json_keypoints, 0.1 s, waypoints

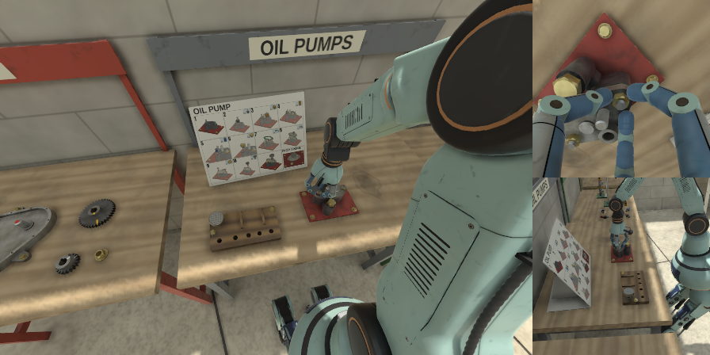R 358 -83 80, 0 0 -100, 98 19 0, 22, tips 0 -19 146, 20 4 145, -11 13 144. Base. Camera 47 191 633, 59 -16 -79, -25 -97 0
{"arm": {"points": [357.8, -83.4, 199.5, 337.0, -87.3, 79.5, 378.2, -79.2, 79.5], "thumb": [0.0, -19.4, 145.9], "index": [19.6, 4.1, 145.4], "middle": [-11.4, 13.3, 144.0]}, "base": [0.0, 0.0, 0.000]}

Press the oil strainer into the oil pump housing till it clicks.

{"arm": {"points": [357.9, -83.9, 198.5, 336.2, -88.0, 78.5, 379.4, -79.5, 78.5], "thumb": [0.0, -21.2, 146.8], "index": [19.4, 7.9, 146.3], "middle": [-15.9, 11.2, 145.9]}, "base": [-0.7, -0.2, 0.000]}
